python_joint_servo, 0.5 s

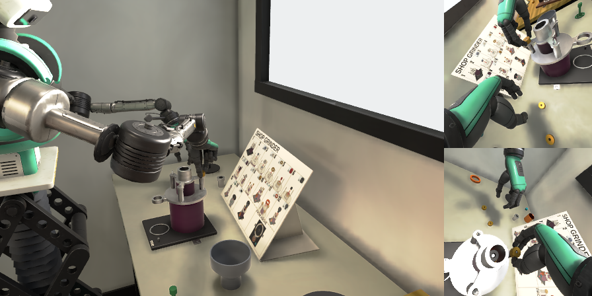R joints 66 35 -83 97 64 -48 8, 479 1 194, 0 0 -100, 57 82 0, 19, tips 11 29 124, 24 63 125, 6 63 126, -10 43 56, -22 41 51. L joints 28 47 -35 96 73 -61 -33, 481 200 161, -1 -1 -100, -57 82 0, 39, tips 15 -20 124, 24 -73 125, 6 -73 125, -10 -40 66, -21 -39 60. Torso joints 370. Base. Camera 172 -972 651, 34 87 -35, 93 -37 -2
right.servo_j([1.153, 0.614, -1.445, 1.686, 1.116, -0.836, 0.134])
right.gripper.move(0.019)
right.move_thumb(0.011, 0.029, 0.124)
right.move_index(0.024, 0.063, 0.125)
right.move_middle(0.006, 0.063, 0.126)
right.move_ring(-0.010, 0.043, 0.056)
right.move_little(-0.022, 0.041, 0.051)
left.servo_j([0.487, 0.829, -0.609, 1.667, 1.267, -1.059, -0.574])
left.gripper.move(0.039)
left.move_thumb(0.015, -0.020, 0.124)
left.move_index(0.024, -0.073, 0.125)
left.move_middle(0.006, -0.073, 0.125)
left.move_ring(-0.010, -0.040, 0.066)
left.move_little(-0.021, -0.039, 0.060)
torso.move(0.370)
base.move(0.000, 0.000, 0.000)

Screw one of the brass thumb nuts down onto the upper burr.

right.servo_j([1.160, 0.620, -1.439, 1.696, 1.120, -0.847, 0.140])
right.gripper.move(0.030)
right.move_thumb(0.013, 0.024, 0.124)
right.move_index(0.024, 0.069, 0.125)
right.move_middle(0.006, 0.069, 0.126)
right.move_ring(-0.010, 0.041, 0.060)
right.move_little(-0.021, 0.039, 0.055)
left.servo_j([0.381, 0.699, -0.679, 1.534, 1.040, -0.832, -0.442])
left.gripper.move(0.035)
left.move_thumb(0.015, -0.021, 0.124)
left.move_index(0.023, -0.073, 0.125)
left.move_middle(0.006, -0.072, 0.125)
base.move(0.000, 0.000, -0.001)
